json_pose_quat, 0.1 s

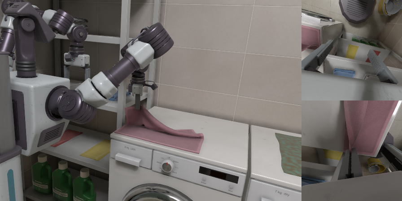R 446 -264 97, 8 0 -100, -92 -38 -8, 3. L 309 -10 209, 0 0 -100, 0 100 0, 104. Camera -540 -722 445, 90 36 -26, 39 -92 8
{"right": {"position": [0.446, -0.264, 0.097], "rotation": [0.022, -0.830, 0.556, -0.036], "gripper": 0.003}, "left": {"position": [0.309, -0.010, 0.209], "rotation": [0.001, 0.001, -1.000, -0.001], "gripper": 0.104}}

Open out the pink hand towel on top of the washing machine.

{"right": {"position": [0.477, -0.263, 0.112], "rotation": [0.035, -0.780, 0.622, -0.054], "gripper": 0.000}, "left": {"position": [0.309, -0.011, 0.209]}}
